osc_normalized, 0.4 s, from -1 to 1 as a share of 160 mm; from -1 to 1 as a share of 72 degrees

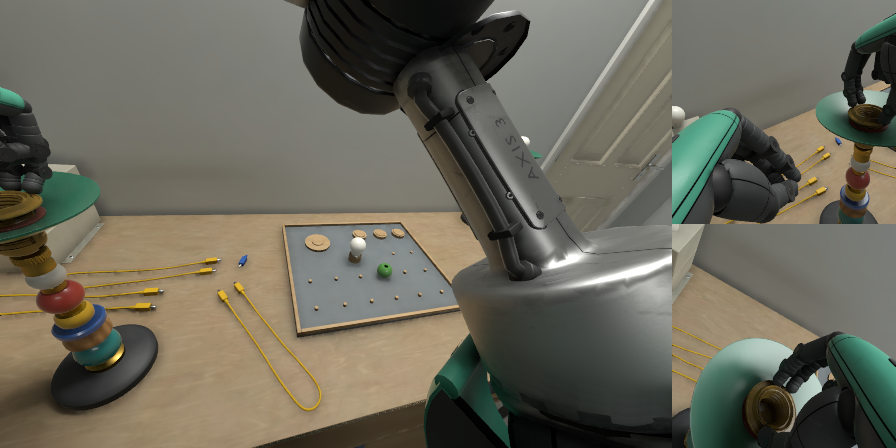R 526 44 323, 1 -1 -100, 80 -60 2, 41, tips 16 19 124, 24 74 125, 6 76 126, -10 40 66, -22 40 60. L 564 209 317, -23 -57 -79, -73 63 -25, 0, tips 14 -43 123, 21 -52 125, 4 -52 125, -12 -51 122, -28 -53 109. Base. Head -41 24. Camera 172 -60 473, 58 -60 -55, -64 -76 15

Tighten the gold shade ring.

[-0.006, 0.002, 0.006, -0.006, -0.003, -0.415, 0.47, 0.000, 0.000, 0.000, 0.000, 0.000, 0.000, 0.002, -0.007, -0.003, 0.000, 0.000, 0.000, 0.000, 0.000, 0.000, 0.000, 0.000, 0.000, 0.000, 0.000, 0.000, 1.00, 0.000, 0.000, 0.000, 0.000, 0.000, 0.000, 0.000, 0.000, 0.000, 0.000, 0.000, 0.000, 0.000, 0.000, 0.000, 0.000, 0.000, 0.000, 0.000, 0.000]
